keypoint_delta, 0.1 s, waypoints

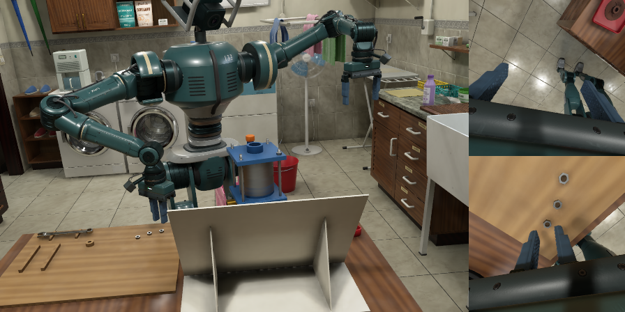R -264 584 1153, 0 100 -1, -82 0 57, 24. L 396 295 1357, 0 100 0, -91 0 -41, 110. Base. Camera 1463, -2 33 95, 100 6 0

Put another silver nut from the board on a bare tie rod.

R500512500500500502498500500 L500500500 B500500500
